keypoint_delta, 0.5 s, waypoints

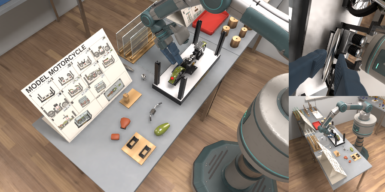R 152 852 764, 54 72 -44, 56 -69 -45, 22. Base. Camera 1706, -2 83 55, 100 2 0

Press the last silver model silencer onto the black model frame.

R497344503500499499500499499
